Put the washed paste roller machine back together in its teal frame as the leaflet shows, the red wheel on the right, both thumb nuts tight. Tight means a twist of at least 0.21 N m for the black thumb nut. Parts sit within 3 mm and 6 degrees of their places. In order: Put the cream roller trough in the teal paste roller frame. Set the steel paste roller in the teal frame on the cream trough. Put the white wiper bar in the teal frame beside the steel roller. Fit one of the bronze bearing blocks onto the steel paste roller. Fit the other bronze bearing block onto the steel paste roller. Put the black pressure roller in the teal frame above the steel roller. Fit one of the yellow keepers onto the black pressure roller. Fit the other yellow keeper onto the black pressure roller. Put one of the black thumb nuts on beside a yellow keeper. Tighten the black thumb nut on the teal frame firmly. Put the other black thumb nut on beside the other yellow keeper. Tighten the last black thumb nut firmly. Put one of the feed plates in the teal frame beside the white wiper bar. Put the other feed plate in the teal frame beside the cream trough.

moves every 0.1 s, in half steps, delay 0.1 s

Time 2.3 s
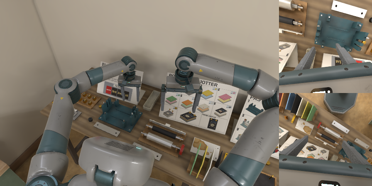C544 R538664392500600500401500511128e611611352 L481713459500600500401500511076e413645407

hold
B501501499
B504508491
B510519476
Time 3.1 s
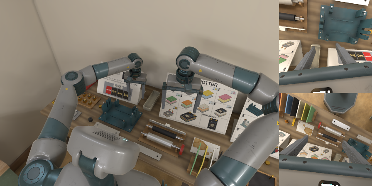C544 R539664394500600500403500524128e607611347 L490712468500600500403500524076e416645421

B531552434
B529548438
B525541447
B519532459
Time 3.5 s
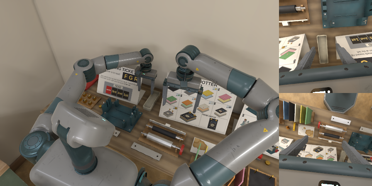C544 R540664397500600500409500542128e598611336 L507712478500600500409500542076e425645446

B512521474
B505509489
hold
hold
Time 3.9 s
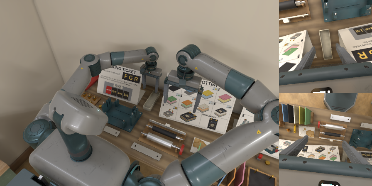C544 R541664398500600500412500547128e594611333 L512713481500600500412500547076e430645457

hold
hold
hold
hold
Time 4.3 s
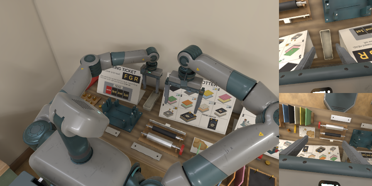C544 R541664397500600500412500547128e594611333 L513712480500600500412500547076e431645457

hold
hold
hold
hold
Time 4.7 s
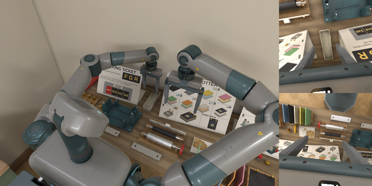C544 R541664397500600500412500547128e594611333 L513712480500600500412500547076e430645457

L497502501
L502522507
L505550516
L512582529
L515602538
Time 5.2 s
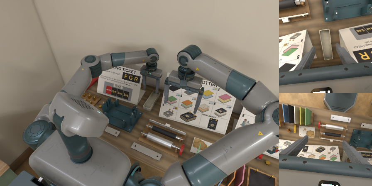C544 R541664397500600500412500547128e594611333 L513716482500600500412500547076e432647457

L514598536
L510576526
L503542516
L500518506
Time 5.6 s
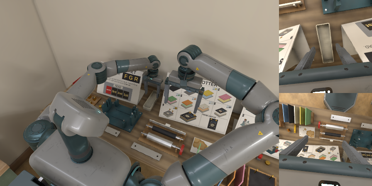C544 R541664397500600500412500547128e594611333 L516732488500600499412500547076e437657455

hold
hold
hold
L499520497
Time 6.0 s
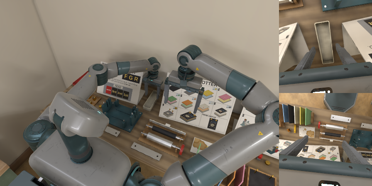C544 R541664397500600500412500547128e594611333 L516734489500600500412500547076e438658455

L497542497
L497558497500498500500
L497556497
L497538497
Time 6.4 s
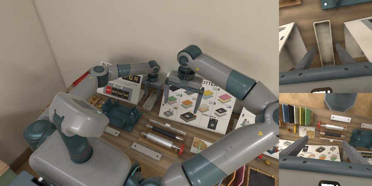C544 R541664397500600500412500547128e594611333 L516741489500600500412500547076e438662455

hold
hold
hold
hold
hold
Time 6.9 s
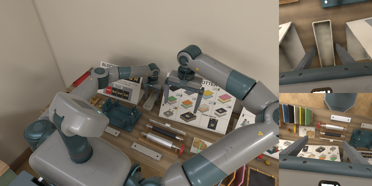C544 R541664397500600500412500547128e594611333 L516745488500600500411500546076e439664454

R498498499500500500460 L498498499500500500475
R496498499500500500460
R496498499500500500460
R496498499500500500472
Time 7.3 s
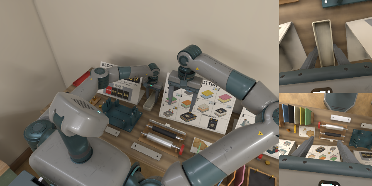C544 R541664397500600500412500547088e594611333 L516745488500600500411500546055e439664454

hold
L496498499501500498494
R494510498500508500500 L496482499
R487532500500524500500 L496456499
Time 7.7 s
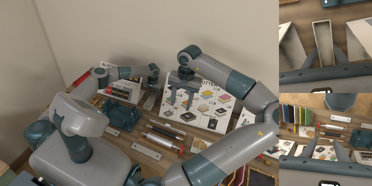C544 R541664397500600500412500547060e594611333 L516745488500600500411500546055e439664454

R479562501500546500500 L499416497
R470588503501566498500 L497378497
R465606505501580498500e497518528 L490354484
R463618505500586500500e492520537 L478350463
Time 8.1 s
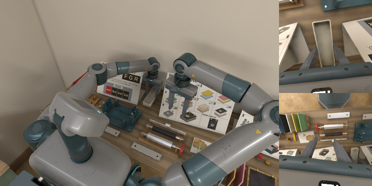C544 R538675398500600500429500570060e594613335 L516731488501600501411500546055e437658455

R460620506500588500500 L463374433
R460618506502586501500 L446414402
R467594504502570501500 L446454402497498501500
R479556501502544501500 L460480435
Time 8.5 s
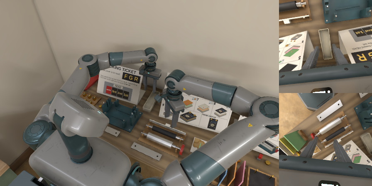C544 R532695399500600499472501596060e593617341 L510711477501600501411500546049e428645458

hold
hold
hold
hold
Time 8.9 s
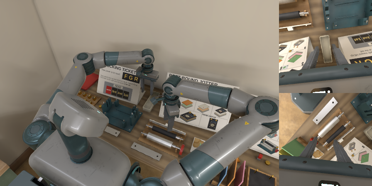C544 R530700399500600500485500599060e593619344 L507710471501600500411500546049e422643459

R499514496500512500500 L503514509500500500527
R502532492500528500500 L510534520
R508558488500548500500 L521564538
R511574485500562500500 L528584549
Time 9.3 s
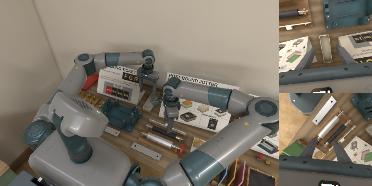C544 R530704399500600500494500600060e593620344 L508713474500600500411500546076e423645459

R513584481500570500500e512536502 L533594555
R513582481500570500500e512536502 L531592554
R509568484500558500500 L526574544
R506548487502542501500 L517554533
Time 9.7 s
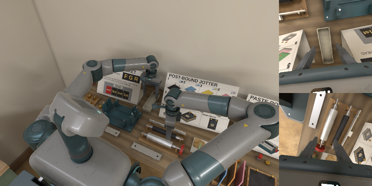C544 R533718396500600499533501594060e595626344 L514729483500600499411500546076e431654458

R501528492502524501500 L509530518
hold
R499502497501504498500
R498498499
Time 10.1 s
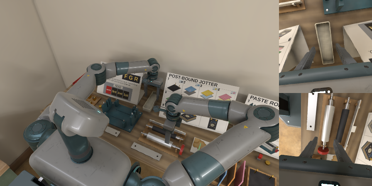C544 R533723395500600500547500588060e596629344 L516734486500600500411500546076e436659456

hold
hold
L498520499
L498544499
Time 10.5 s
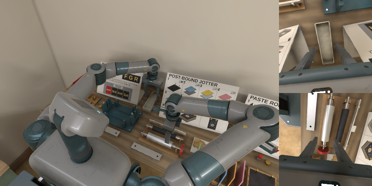C544 R533723395500600500547500588060e596629345 L516734486500600500411500546076e435659456

L498560499
L498556499500498500500
L498538499
hold
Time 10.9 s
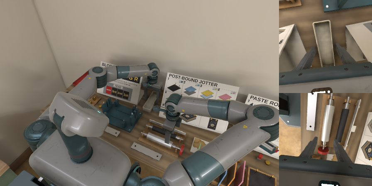C544 R534723395500600500547500588060e596629345 L516744486500600500411500545076e436663456

L499504497500500500500
hold
hold
hold
L496498499500500500472
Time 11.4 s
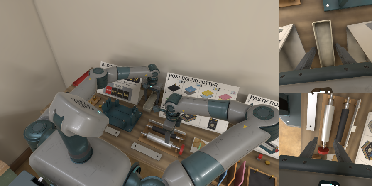C544 R533723395500600500547500588060e596629345 L516745486500600500411500545076e437665455

hold
hold
hold
R485502506 L498482499
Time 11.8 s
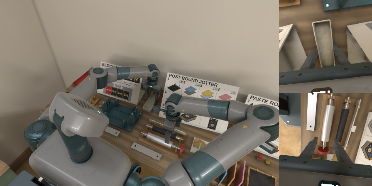C544 R533723395500600500547500588060e596629345 L515745486500600500411500545055e437665455

R463508517 L499456497
R443514528 L499418497500500500490
R436516530e460506571 L496382499
R446512524e464502558 L497356497
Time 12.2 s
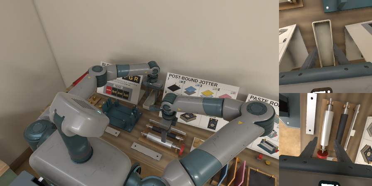C544 R528725398500600500547500588060e593629350 L516737486500600500411500545055e436662456

R466506514 L496342494
R486502504499500502500 L483358469
L462392431500498500500
R499498497 L436432406500484500500
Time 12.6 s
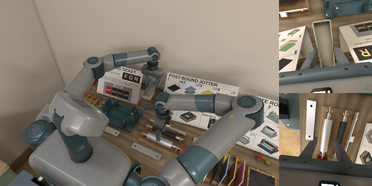C544 R522726401500600500547500588060e589629357 L514713484500600500411500545055e434648456

L411462404500460500500
L400476421497436501500e395478518
L401482443496422501500e403478513
L407482457496416501500
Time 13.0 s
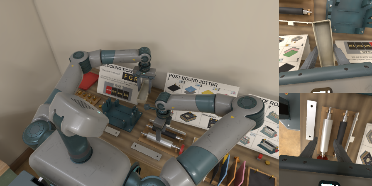C544 R522726401500600499547501588060e589630357 L500705469500600502402500522055e417641460

L411482465497414501500
L410482466497414501500
L409484468498414499500
L409486470500414500500
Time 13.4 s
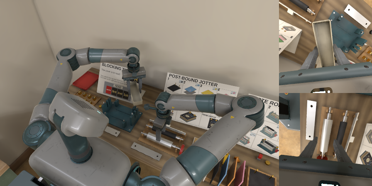C544 R522726401500600499547501588060e589630357 L485703464500600500404500473055e402637461

L411490469500414500500
L417500471499418502500e423490492
L426512474497428501500e435496492
L438530478497440501500
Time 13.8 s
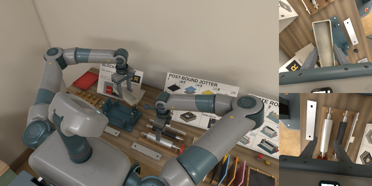C544 R522726401500600499547501588060e589630357 L471702459500600501429501430055e387635460

L451544482500454500500
L464556486500466500500
L478564491500478500500
L487568494
